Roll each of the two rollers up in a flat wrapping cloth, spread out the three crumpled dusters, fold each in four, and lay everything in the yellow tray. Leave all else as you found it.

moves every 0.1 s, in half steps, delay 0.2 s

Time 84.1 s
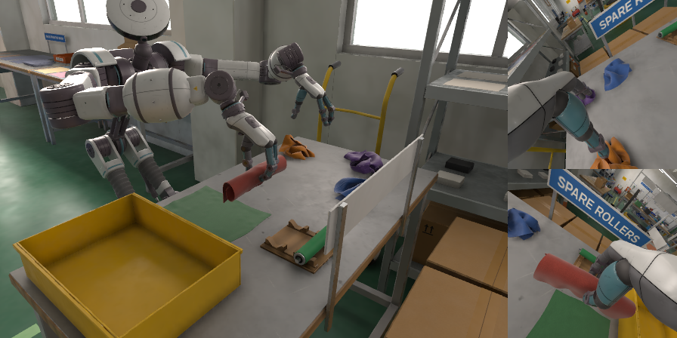C525 R499612484500600500580500439035t521525654i530581655m505581655e361571503 L550607597500600500417500556119t522514652i530370654m506370654e515586722

R446494410498500498500e461502493
R444494411e462502495
R441498413e468508496
R444494411498502498500e470500496
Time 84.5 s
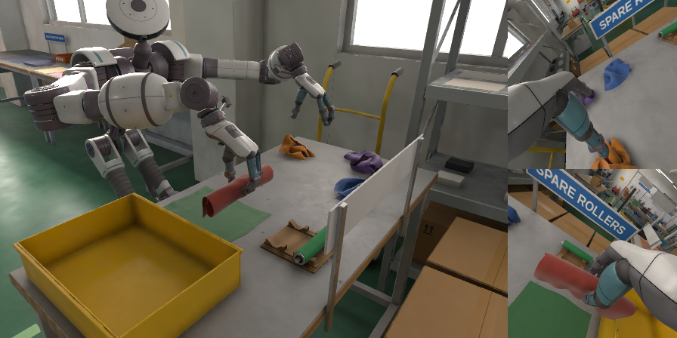C525 R486611462502600499579498439035t521525654i530581655m505581655e352572501 L550607596500600500417500556119t522514652i530370654m506370654e515586722

R444498411e472502498
R444498411e482502498
R445494412e488502500
R444498411498500500500e490504501
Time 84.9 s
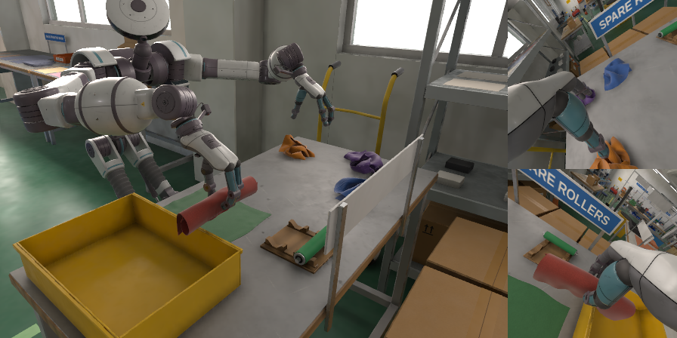C525 R474612443502600498579497438035t521525654i530581655m505581655e345573500 L550607597500600500417500556119t522514652i530370654m506370654e515586722

R444496411e494500501
R442496411498502498500
R444496411
R444498411
